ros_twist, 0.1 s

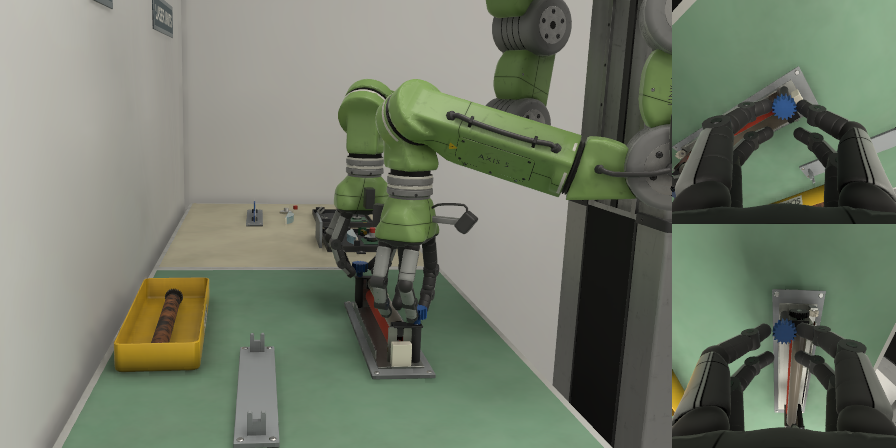R 293 -127 84, 0 -1 -100, -100 2 0, 27, tips 19 -21 146, 18 21 146, -18 20 146, -18 -20 146. L 280 90 84, 0 0 -100, 60 80 0, 25, tips 19 20 146, 18 -21 146, -18 -20 146, -18 20 146. Base. Camera 544 993 377, -18 -96 -19, -98 18 2

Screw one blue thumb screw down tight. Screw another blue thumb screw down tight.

right_twist: {linear: {x: -0.038, y: -0.014, z: 0.002}, angular: {x: -0.01, y: 0.08, z: 2.26}}
right_gripper: {position: 0.026}
right_thumb: {thumb_x: 0.000, thumb_y: 0.000, thumb_z: 0.000}
right_index: {index_x: 0.000, index_y: 0.000, index_z: 0.000}
right_middle: {middle_x: 0.000, middle_y: 0.000, middle_z: 0.000}
right_ring: {ring_x: 0.000, ring_y: 0.000, ring_z: 0.000}
left_twist: {linear: {x: 0.012, y: 0.039, z: 0.000}, angular: {x: 0.00, y: 0.01, z: 2.26}}
left_gripper: {position: 0.025}
left_thumb: {thumb_x: 0.000, thumb_y: 0.000, thumb_z: 0.000}
left_index: {index_x: 0.000, index_y: 0.000, index_z: 0.000}
left_middle: {middle_x: 0.000, middle_y: 0.000, middle_z: 0.000}
left_ring: {ring_x: 0.000, ring_y: 0.000, ring_z: 0.000}
cmd_vel: {linear: {x: 0.000, y: 0.000}, angular: {z: 0.00}}
